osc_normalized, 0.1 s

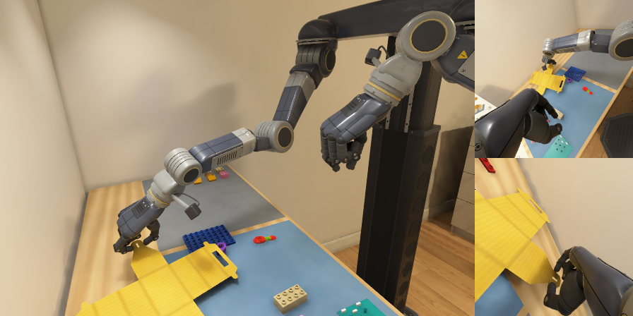R 721 -185 839, 4 -37 -93, 100 9 0, 13, tips 17 27 107, 17 66 108, 6 45 64, -10 42 58, -22 42 52. L 385 133 1064, -21 -6 -98, -81 57 14, 3, tips 15 -34 125, 16 -60 125, 6 -44 74, -10 -40 66, -22 -39 59. Base. Camera 830 442 1263, -52 -79 -33, -83 56 -5

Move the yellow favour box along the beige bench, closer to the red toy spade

[-0.014, -0.014, 0.047, -0.041, -0.007, 0.001, 1.00, 0.000, 0.000, 0.000, 0.000, 0.000, 0.000, 0.000, 0.000, 0.000, 0.000, 0.000, 0.000, 0.000, 0.000, 0.000, 0.000, 0.000, 0.000, 0.000, 0.000, 0.000, 0.93, 0.000, 0.000, 0.000, 0.000, 0.000, 0.000, 0.000, 0.000, 0.000, 0.000, 0.000, 0.000, 0.000, 0.000, 0.000, 0.000, 0.000, 0.000]
